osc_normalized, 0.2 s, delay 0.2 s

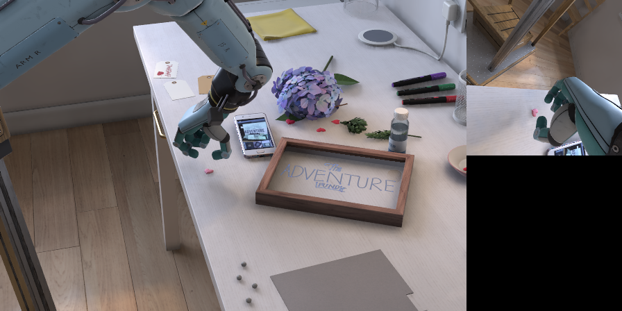R 435 457 31, 9 16 -98, -97 -19 -12, 16, tips 17 25 106, 17 69 108, 6 44 74, -10 41 66, -21 39 59. Camera 1141 -563 842, -45 71 -55, 85 52 -2

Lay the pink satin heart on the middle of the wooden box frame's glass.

[-0.002, 0.002, -0.083, -0.022, 0.004, -0.012, 0.66, 0.000, 0.000, 0.000, 0.000, 0.000, 0.000, 0.000, 0.000, 0.000, 0.000, 0.000, 0.000, 0.000, 0.000, 0.000]
